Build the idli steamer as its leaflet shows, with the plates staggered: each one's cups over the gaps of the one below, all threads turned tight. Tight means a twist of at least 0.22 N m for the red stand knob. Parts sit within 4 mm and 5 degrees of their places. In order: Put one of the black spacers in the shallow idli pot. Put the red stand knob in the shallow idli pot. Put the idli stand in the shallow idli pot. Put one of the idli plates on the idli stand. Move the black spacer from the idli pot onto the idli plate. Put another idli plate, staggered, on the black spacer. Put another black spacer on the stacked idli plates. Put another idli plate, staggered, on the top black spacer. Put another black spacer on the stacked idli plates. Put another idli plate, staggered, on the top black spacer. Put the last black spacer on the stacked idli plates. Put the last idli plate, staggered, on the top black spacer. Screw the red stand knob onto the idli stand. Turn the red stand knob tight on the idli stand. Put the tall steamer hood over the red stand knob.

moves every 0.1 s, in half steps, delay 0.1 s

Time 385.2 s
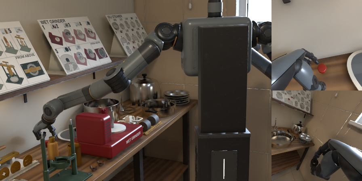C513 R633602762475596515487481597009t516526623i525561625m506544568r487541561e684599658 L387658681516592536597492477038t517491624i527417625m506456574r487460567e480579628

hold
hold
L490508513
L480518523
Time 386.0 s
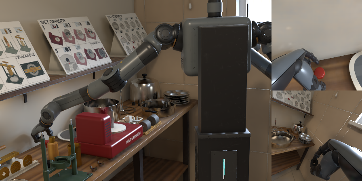C513 R633602762475596515487481597010t517526623i525561625m506544568r487541561e684599658 L382664686516592536597492477038t517491624i527417625m506456574r487460567e476580640

hold
hold
L498508498t500498500i500502500
L498518498t500496500i500505500
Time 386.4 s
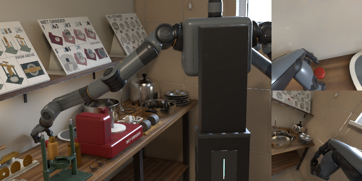C513 R633602762475596515487481597010t517526623i525561625m506544568r487541561e684599658 L382664685516592535597492477038t517491624i527417625m506456574r487460567e476580642

hold
Lt499497500i499505500
Lt499497500i499505500
Rt500504499 Li500505500
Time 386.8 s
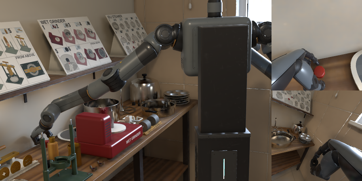C513 R633602762475596515487481597010t517526623i525561625m506544568r487541561e684599658 L382666685516592535597492477031t517487624i526422625m506456574r487460567e476581645

L500500500t500497500i499505500
Lt500496500i499506500
Lt500496500i499506500
Lt500495500i499506500
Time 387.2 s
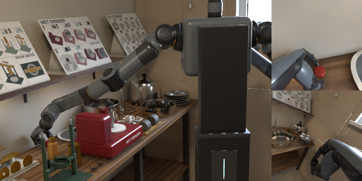C513 R633602762475596515487481597010t517526623i525560625m506544568r487541561e684599658 L382666685516592535597492477024t517483624i526429625m506456574r487460567e476581645

Lt500495500i499506500
Lt500495500i499506500
Lt501497500i500504499
Lt501493499i499507498m500500498r500499498
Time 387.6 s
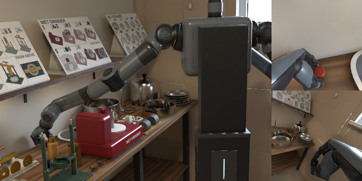C513 R633602762475596515487481597010t517526623i525560625m506544568r487541561e684599658 L382666685516592535597492477019t516481624i525433626m506456574r487460567e476581645

Lt501490498i499509497m500500497r500500497
hold
L500498500t501488498i499511497m500500497r500500497
L502488498m500500497r500500497
